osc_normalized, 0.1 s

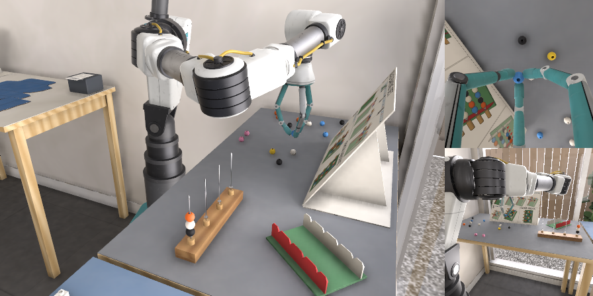R 472 -187 895, 1 1 -100, -26 97 1, 13, tips 0 -13 199, 11 7 199, -11 7 199. Base. Camera 420 -1143 1283, -15 89 -43, 99 16 0

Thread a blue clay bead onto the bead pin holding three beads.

[-0.058, -0.128, 0.041, 0.000, 0.000, 0.000, 1.00, 0.000, 0.000, 0.000, 0.000, 0.000, 0.000, 0.000, 0.000, 0.000, 0.000, 0.000, 0.000]
